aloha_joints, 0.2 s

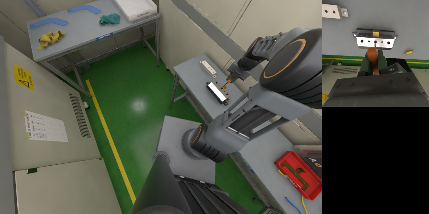R joints 19 13 113 0 54 14, 437 -127 167, -1 0 -100, -54 -84 1, 15. Torso joints 516. Base. Camera -6 179 667, 35 8 -93, 22 -98 0
[0.324, 0.230, 1.979, -0.005, 0.938, 0.246, 0.16, 0.516, 0.000, 0.000, 0.000]

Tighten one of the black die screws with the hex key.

[0.322, 0.240, 2.001, -0.005, 0.907, 0.248, 0.00, 0.516, 0.000, 0.000, 0.000]
